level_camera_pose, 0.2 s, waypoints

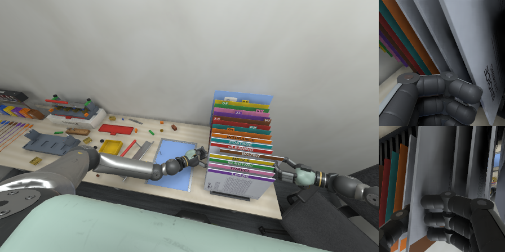R 403 597 242, -74 45 51, -57 -1 -82, 12, tips 0 -42 145, 23 -13 126, 0 -13 126, -23 -13 126. L 100 673 361, 80 31 51, 41 34 -85, 54, tips 0 93 133, 23 22 98, 0 22 98, -23 22 98. Base. Head 10 50. Camera 798, 0 77 64, 100 0 0
R601649311426545551443499418012t500500500i500500500m500500500r500500500 L525668340580531551541534415054t500500500i500500500m500500500r500500500 B500500500 E500500

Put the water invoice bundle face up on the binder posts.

R601649310426544550443498418012t500499500 L525668340580531551541534415049t500494504i500500501 E499499
